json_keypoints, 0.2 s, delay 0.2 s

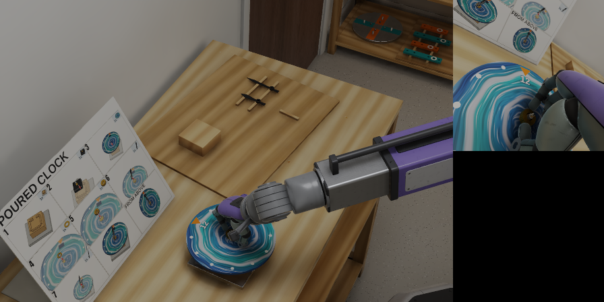R 650 233 70, -2 -1 -100, 81 -59 -1, 7, tips 18 28 104, 18 66 104, 7 34 81, -9 30 74, -18 30 65. Base. Camera 390 1247 1369, 18 -69 -70, -96 -27 1
{"arm": {"points": [651.5, 234.0, 189.7, 638.9, 241.1, 69.8, 660.5, 225.1, 69.6], "thumb": [18.2, 28.3, 104.5], "index": [18.3, 66.2, 104.4], "middle": [6.9, 34.2, 81.2], "ring": [-8.9, 30.3, 73.8], "little": [-17.8, 30.4, 64.6]}, "base": [0.0, 0.0, 0.000]}

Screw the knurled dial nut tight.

{"arm": {"points": [651.7, 232.4, 190.7, 637.7, 228.8, 70.8, 664.8, 235.4, 70.7], "thumb": [18.1, 28.4, 104.4], "index": [17.9, 66.0, 104.8], "middle": [6.1, 36.1, 86.1], "ring": [-8.9, 31.4, 76.8], "little": [-17.8, 32.7, 69.3]}, "base": [0.1, 0.2, 0.000]}
